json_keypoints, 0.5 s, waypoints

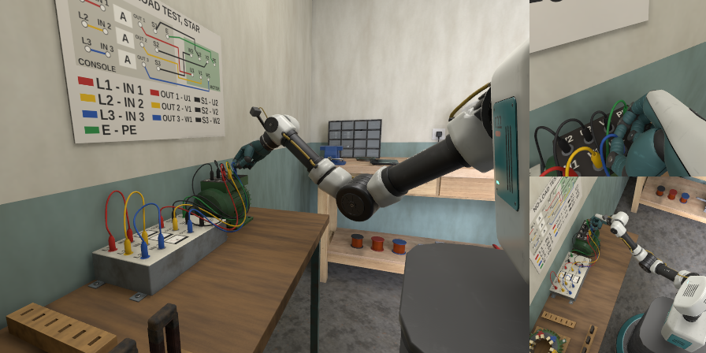R 709 -332 184, 41 53 -74, 79 -61 1, 0, tips 18 39 106, 20 51 107, 6 44 73, -10 40 65, -21 39 59. Base. Camera 176 367 306, 50 -85 -17, -86 -51 -2
{"arm": {"points": [659.2, -395.8, 272.3, 700.9, -325.9, 183.5, 716.8, -338.0, 183.7], "thumb": [18.4, 39.3, 105.5], "index": [19.5, 51.4, 106.8], "middle": [5.9, 43.5, 73.0], "ring": [-10.1, 40.2, 65.4], "little": [-21.3, 39.1, 59.0]}, "base": [0.0, 0.0, 0.000]}

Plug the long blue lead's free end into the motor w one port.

{"arm": {"points": [657.8, -395.8, 248.0, 698.7, -325.8, 159.0, 714.6, -338.0, 159.0], "thumb": [22.2, 65.6, 86.3], "index": [25.0, 27.4, 87.6], "middle": [6.0, 43.5, 67.2], "ring": [-10.0, 40.1, 59.7], "little": [-20.5, 39.0, 54.5]}, "base": [-0.1, -0.1, 0.000]}
